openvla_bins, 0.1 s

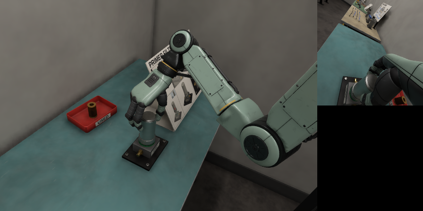R -34 49 715, -8 78 62, -82 30 -48, 53, tips 19 20 149, 31 92 150, 8 92 150, -13 49 80. Camera 636, 9 -77 -63

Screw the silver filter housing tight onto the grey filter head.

128 128 128 128 129 129 97 128 128 128 128 128 128 128 128 128 128 128 128
